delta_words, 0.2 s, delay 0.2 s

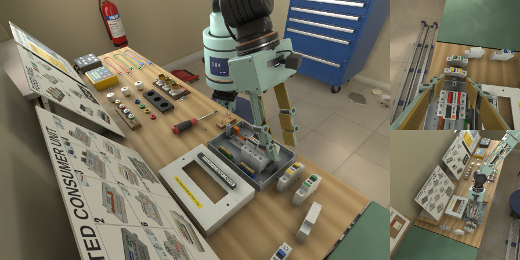R 177 414 376, 25 91 -34, -81 0 -59, 61. Base. Camera 534, -7 67 73, 100 10 0

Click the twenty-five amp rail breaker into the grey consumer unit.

R right 22 down 18 near 28 cw 1 B500500500
